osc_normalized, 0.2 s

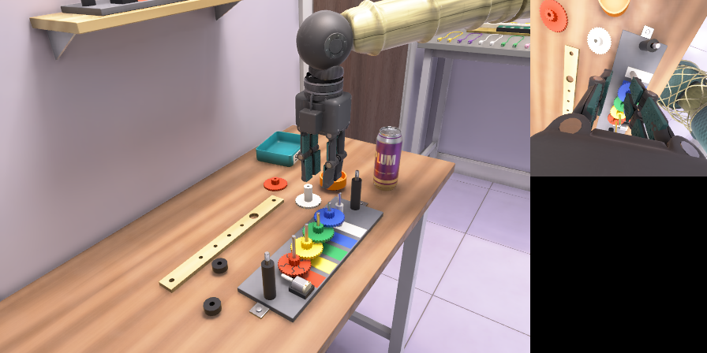R 704 -45 123, 1 0 -100, -99 -15 -1, 31. Camera 294 456 488, 65 -57 -50, -69 -72 -6

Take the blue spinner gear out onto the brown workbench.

[-0.169, 0.107, -0.059, 0.000, 0.000, 0.000, 0.44]
